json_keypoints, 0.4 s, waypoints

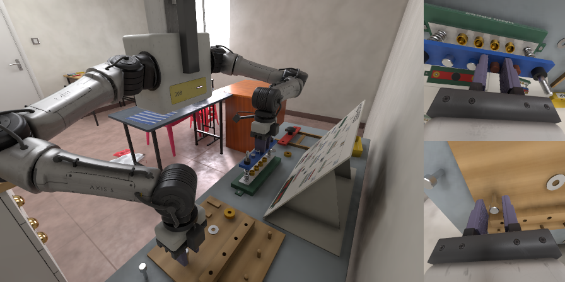R 445 -413 55, 0 0 -100, -2 100 0, 26. L 415 14 111, 0 0 -100, -1 100 0, 23. Base. Camera 676 -587 472, -56 68 -47, 78 62 -4
{"right": {"points": [444.9, -413.1, 175.2, 445.2, -436.3, 55.2, 444.4, -389.8, 55.3]}, "left": {"points": [414.9, 14.6, 231.0, 414.8, 35.8, 111.0, 415.4, -7.7, 111.1]}, "base": [0.0, 0.0, 0.000]}

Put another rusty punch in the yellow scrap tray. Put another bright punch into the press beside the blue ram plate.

{"right": {"points": [445.0, -413.1, 175.5, 444.9, -423.3, 55.5, 444.6, -402.9, 55.5]}, "left": {"points": [414.8, 14.7, 231.4, 414.8, 24.1, 111.4, 415.1, 4.1, 111.5]}, "base": [0.0, -0.1, 0.000]}
